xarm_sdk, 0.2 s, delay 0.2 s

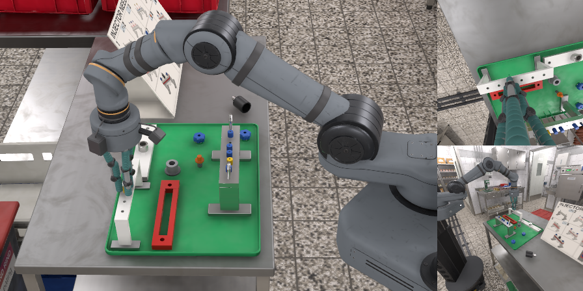R 622 271 110, 1 0 -100, 94 -35 1, 13. Camera -260 906 1090, 53 -56 -63, -74 -67 -3
arm.set_servo_cartesian([622.0, 270.9, 110.2, 179.5, -0.2, 69.7])
arm.set_gripper_position(83)

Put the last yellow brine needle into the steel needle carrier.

arm.set_servo_cartesian([621.0, 269.7, 169.6, 179.5, -0.2, 69.7])
arm.set_gripper_position(56)
